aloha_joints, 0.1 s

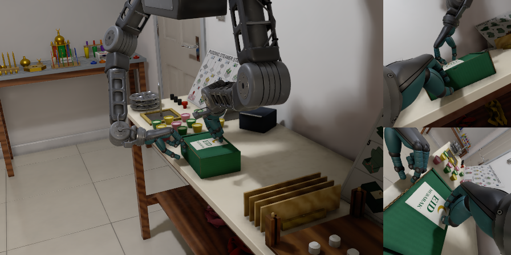R joints -8 36 -80 113 -21 -38 1, 101 25 888, 30 0 -96, 7 100 2, 27, tips 13 27 123, 20 67 124, 4 70 125, -12 71 122. L joints -34 22 -73 64 -123 -80 150, -22 69 842, 57 -29 -77, -79 6 -61, 8, tips 15 -28 125, 16 -60 125, 6 -43 74, -10 -40 66. Torso joints 593. Base. Camera -488 -1181 1427, 35 87 -35, 92 -40 -5
[-0.598, 0.386, -1.274, 1.109, -2.141, -1.404, 2.618, 0.09, 0.015, -0.028, 0.125, 0.016, -0.060, 0.125, 0.006, -0.043, 0.074, -0.010, -0.040, 0.066, -0.145, 0.621, -1.388, 1.973, -0.361, -0.666, 0.022, 0.28, 0.013, 0.027, 0.123, 0.020, 0.067, 0.124, 0.004, 0.070, 0.125, -0.012, 0.071, 0.122, 0.593, 0.000, 0.000, 0.000]

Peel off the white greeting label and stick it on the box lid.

[-0.595, 0.385, -1.269, 1.117, -2.136, -1.397, 2.613, 0.14, 0.016, -0.028, 0.125, 0.014, -0.071, 0.127, 0.006, -0.044, 0.074, -0.010, -0.041, 0.065, -0.158, 0.616, -1.398, 1.961, -0.349, -0.678, 0.024, 0.32, 0.015, 0.024, 0.124, 0.021, 0.070, 0.125, 0.004, 0.070, 0.125, -0.012, 0.071, 0.122, 0.593, 0.000, 0.000, 0.000]
